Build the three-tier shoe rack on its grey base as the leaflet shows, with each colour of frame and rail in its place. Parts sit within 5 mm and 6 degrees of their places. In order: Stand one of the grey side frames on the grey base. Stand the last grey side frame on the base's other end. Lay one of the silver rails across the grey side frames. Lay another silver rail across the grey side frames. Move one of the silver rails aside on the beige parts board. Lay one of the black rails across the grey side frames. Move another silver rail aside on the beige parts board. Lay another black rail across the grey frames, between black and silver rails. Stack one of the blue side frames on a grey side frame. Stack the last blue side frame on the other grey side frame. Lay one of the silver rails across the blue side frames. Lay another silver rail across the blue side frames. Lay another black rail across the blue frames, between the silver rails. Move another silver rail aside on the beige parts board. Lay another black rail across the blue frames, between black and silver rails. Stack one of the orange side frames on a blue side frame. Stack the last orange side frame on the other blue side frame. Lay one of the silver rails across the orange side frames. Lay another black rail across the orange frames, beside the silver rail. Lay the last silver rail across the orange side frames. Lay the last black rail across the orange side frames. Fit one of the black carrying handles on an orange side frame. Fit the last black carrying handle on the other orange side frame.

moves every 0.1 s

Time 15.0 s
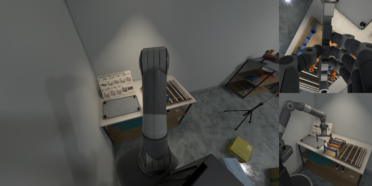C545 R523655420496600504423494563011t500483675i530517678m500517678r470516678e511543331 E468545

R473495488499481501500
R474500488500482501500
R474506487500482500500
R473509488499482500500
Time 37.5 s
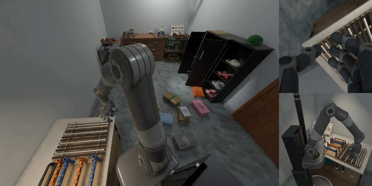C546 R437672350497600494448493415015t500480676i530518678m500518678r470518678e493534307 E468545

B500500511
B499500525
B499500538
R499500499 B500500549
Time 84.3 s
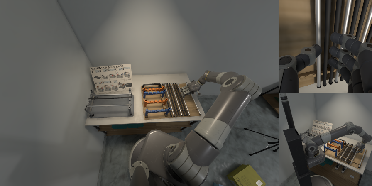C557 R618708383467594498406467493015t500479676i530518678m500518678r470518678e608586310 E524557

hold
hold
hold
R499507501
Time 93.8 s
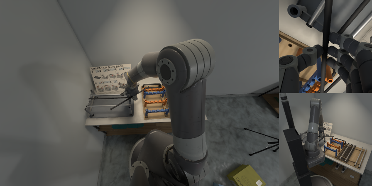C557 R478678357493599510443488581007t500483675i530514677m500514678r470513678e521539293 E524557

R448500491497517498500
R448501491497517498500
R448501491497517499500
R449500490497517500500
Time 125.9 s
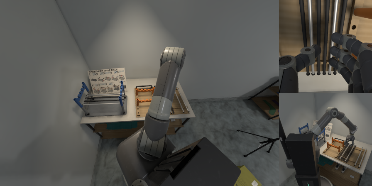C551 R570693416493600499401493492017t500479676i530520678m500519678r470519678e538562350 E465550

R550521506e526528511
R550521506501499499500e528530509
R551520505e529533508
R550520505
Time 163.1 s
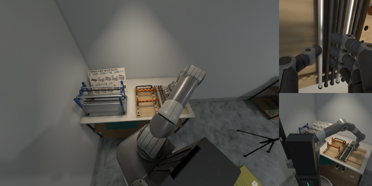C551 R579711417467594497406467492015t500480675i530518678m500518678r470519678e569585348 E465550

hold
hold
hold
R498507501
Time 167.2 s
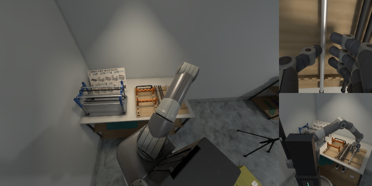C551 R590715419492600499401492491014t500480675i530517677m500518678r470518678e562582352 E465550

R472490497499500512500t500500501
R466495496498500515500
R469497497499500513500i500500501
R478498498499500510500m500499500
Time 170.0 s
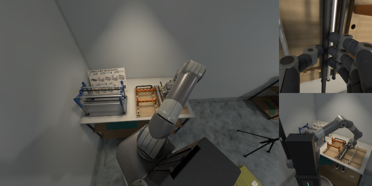C551 R568703416468595498405468493007t500484676i530514678m500514678r470515677e563574346 E465550

R465460493499505499500
R462464492499505499500
R459466491499505500500
R458468490500506500500
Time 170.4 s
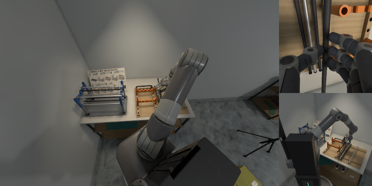C551 R552686413470595501405470501007t500484676i530514678m500514678r470515677e553557339 E465550

R456469491500506499500
R456471491499507499500
R455472491499508499500
R455473490499509499500
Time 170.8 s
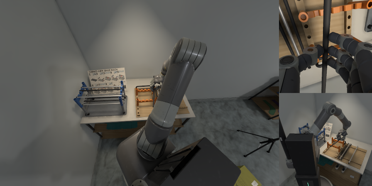C551 R535675409472596504405472510007t500484676i530514678m500514678r470515677e540544331 E465550

R454473490499510498500
R454474490499511498500
R453475490499512498500
R453476489499513498500
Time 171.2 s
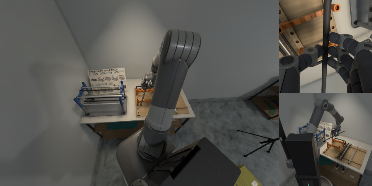C551 R512662404477597508407475529007t500484676i530514678m500514678r470515677e526535321 E465550

R452478490498514498500
R452479490498515497500
R451482490498517497500
R449484489498517498500
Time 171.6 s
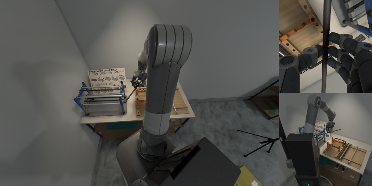C551 R491653400483598510416480550007t500484676i530514678m500514678r470515677e514530311 E465550

R448488489497517498500
R449491490497518497500
R448494490497518497500
R447495489497518498500
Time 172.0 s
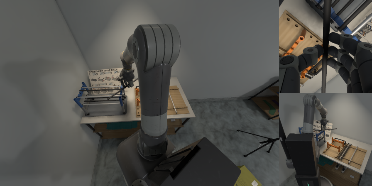C551 R468648395490599510432486572007t500484676i530514678m500514678r470515677e506529309 E465550

R447497488497518498500
R447499489497518498500
R448501489497518499500
R448502490497518499500
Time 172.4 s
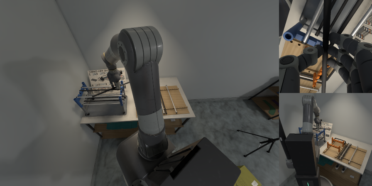C551 R445648389496600507454492588007t500484676i530514678m500514678r470515677e496532313 E465550

R448502490497518499500
R448504489497517499500
R449505489497517500500
R452504490497516500500
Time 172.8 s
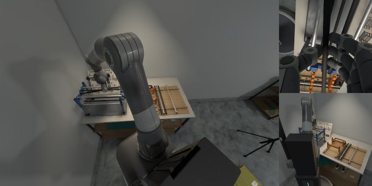C551 R422650385499600503479497598007t500484676i530514678m500514678r470515677e484537318 E465550

R462504492497513500500
R473503494498509500500
R486501497499505501500
hold
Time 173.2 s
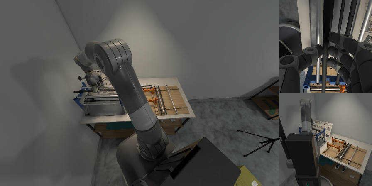C551 R409651382501600500494500600007t500484676i530514678m500514678r470515677e476542321 E465550

hold
hold
R500510506
R499520512
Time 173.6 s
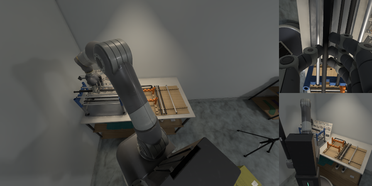C551 R409651382500600500494500600007t500484676i530514678m500514678r470515677e475543322 E465550

R499524513
R500523508
R500521503
R500517501
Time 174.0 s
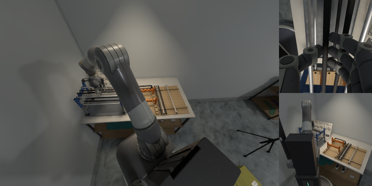C551 R409663387500600499494501600007t500484676i530514678m500514678r470515677e472548327 E465550

R500510501
R501503500
hold
hold
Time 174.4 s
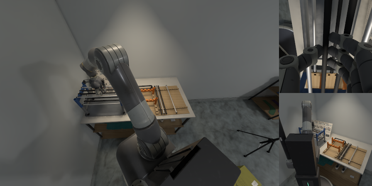C551 R409665387500600500494500600007t500484676i530514678m500514678r470514677e472548328 E465550

R500501500500501500500t500510497i500494498m500494498r500496499
Rt500503499i500498499m500498499r500498500
Rt500499500i500501500m500501500r500501500
Rt500498500i500502500m500502500r500502500
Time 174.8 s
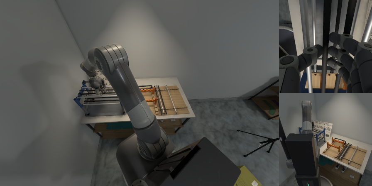C551 R409665387500600500495500600010t500483676i530515678m500515678r470515677e472548327 E465550

Rt500497500i500504500m500503500r500503500
Ri500503500m500503500r500503500
hold
Ri500502500m500502500
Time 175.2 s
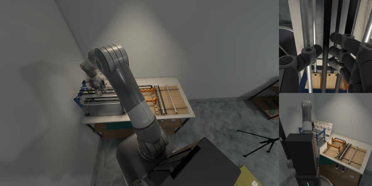C551 R409665387500600500495500600014t500481676i530517678m500517678r470518677e472548327 E465550

R500498500i500502500m500502500
R500488500
R501477500r500499500
R506469501t500499499r500499500
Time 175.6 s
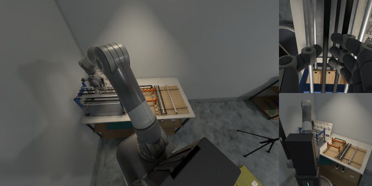C551 R409658387500600500495500600016t500480676i530519678m500519678r470518677e473546326 E465550

R515469501t500497500i500502500m500502500r500502501
R531475501500499499500
R546484501
R553493502501500500500
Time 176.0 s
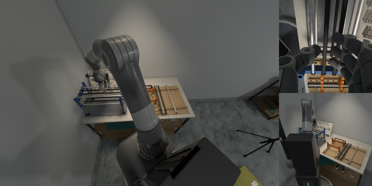C551 R422649387500600501494499600019t500478676i530521678m500521678r470520678e482539320 E465550

R555500503r500501500
R555504502500499500500
R554506502
R554508502501500499500
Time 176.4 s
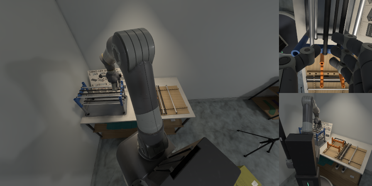C551 R449651389499600502493498600020t500478676i530521678m500521678r470520678e493533315 E465550

R554511502501500499500
R553514502
R552517503501499500500
R551520503
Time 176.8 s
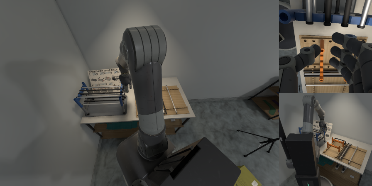C551 R472658390499600503492497600020t500478676i530521678m500521678r470521678e500531312 E465550

R549523501501500499500
R548526501501500499500
R547528502501499500500
R547529502501499500500
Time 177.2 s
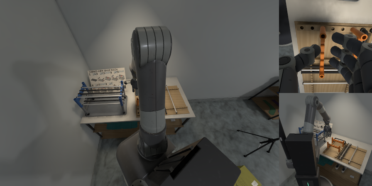C551 R493670391499600504491496600020t500478676i530521678m500521678r470521678e505532316 E465550

R546529502
R545529501501500500500
R543527501e519509518
R535522501e517508515
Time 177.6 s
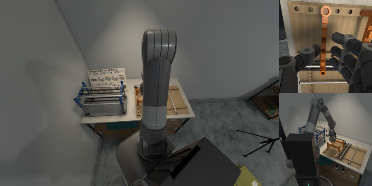C551 R513682391499600505491495599020t500478676i530521678m500521678r470521678e512536325 E465550

R525516501501500499500e512506511
R512508500e505503505
R503502500
hold
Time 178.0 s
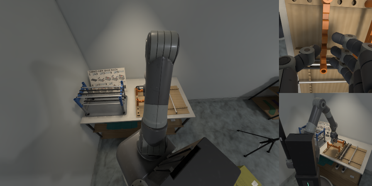C551 R517685392500600506491494599020t500478676i530521678m500521678r470521678e515538328 E465550

hold
R499510500
R499520500
R499526501
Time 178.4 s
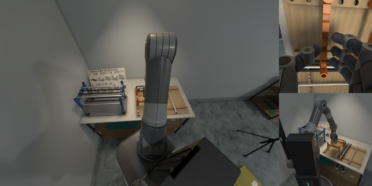C551 R517690392500600506491494599020t500478676i530521678m500521678r470521678e515540331 E465550

R499526501
R500523500
R500518500t500504500i500496500m500496500r500496500
R500511500t500505500i500495500m500495500r500495500
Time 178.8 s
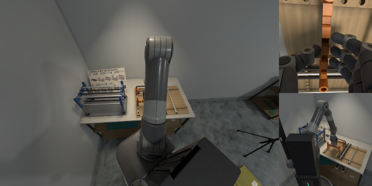C551 R517701392500600505491495599017t500479676i530520678m500520678r470519678e515545338 E465550

R500505500t500505500r500495500
R500501500t500505500i500495500m500495500r500495500
Rt500501500i500499500m500499500r500499500
Rt500507498i500497499m500497499r500497499
Rt500512495i500495498m500495498r500494498
Rt500515493i500493497m500493497r500492497
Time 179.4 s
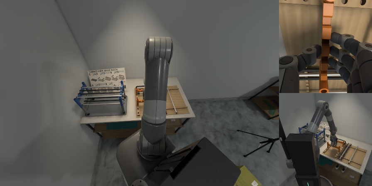C551 R517701392500600506491494599012t500482676i530517678m500517678r470516679e516546339 E465550

R500497500e501497500
R500491500t500515494i500492497m500492497r500491497e501491500
R500484500e500484500
R500478500e500479498
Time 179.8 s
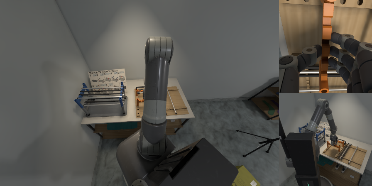C551 R517701392500600506491494599011t500482676i530516678m500516678r470516678e516546339 E465550

R500474500e500477496
R500477500e500478498
R500479499e500479499
R500481500e500480501
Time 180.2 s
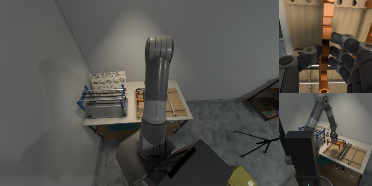C551 R517699392500600506491494599011t500482676i530516678m500516678r470516678e516545338 E465550

R500479500e500479500
R500479500e500479500
R500480500e500480501
R500480500e500480501
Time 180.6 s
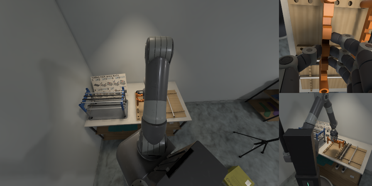C551 R517700392500600506491494599011t500482676i530516678m500516678r470516678e516545338 E465550

R500479500e500479500
R500478500e500479499
R500480500e500480500
R500484500e500483503
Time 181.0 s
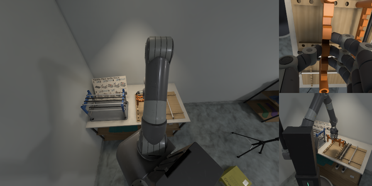C551 R517700392500600506491494599011t500482676i530516678m500516678r470516678e516546338 E465550

R500491500e500488505
R500497500
hold
hold
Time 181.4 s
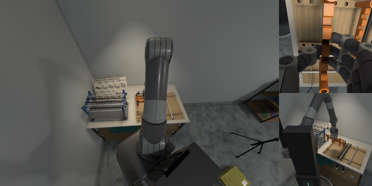C551 R517701392500600506491494599011t500482676i530516678m500516678r470516678e516546340 E465550

hold
hold
R500488500
R499476499
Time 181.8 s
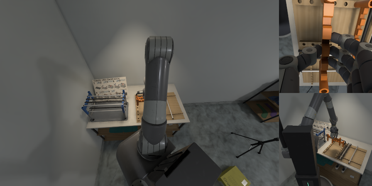C551 R517698392500600506491494599011t500482676i530516678m500516678r470516678e516545338 E465550

R497467498500497500500
R493464497500493500500
R487466495500488500500
R481471493500483500500
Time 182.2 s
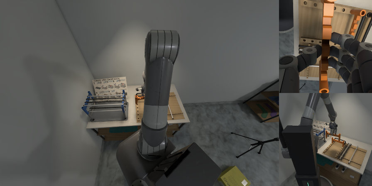C551 R513683390499600507477493597011t500482676i530516678m500516678r470516678e515537326 E465550

R478476492499482500500
R479481492499482500500
R478484492499481500500
R477485491500481500500
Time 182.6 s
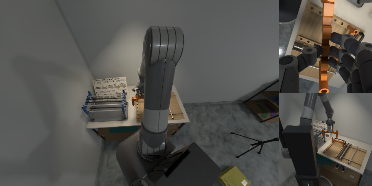C551 R503675386498600506450494587011t500482676i530516678m500516678r470516678e514532318 E465550

R475486490500482500500
R474486490500482500500
R472487489499482501500
R471487489499482501500
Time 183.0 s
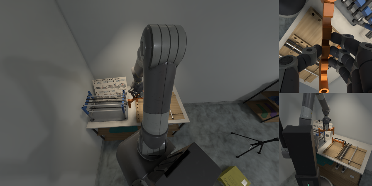C551 R491669382496600505428494569011t500482676i530516678m500516678r470516678e512530312 E465550

R469488488500482500500
R466488487500482500500
R463489486499482500500
R462490486500482500500
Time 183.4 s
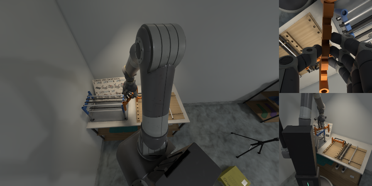C551 R478664377495600503414494550011t500482676i530516678m500516678r470516678e509528307 E465550

R462491486500481500500
R462492485500481501500
R461494485499482501500
R461496485499482500500
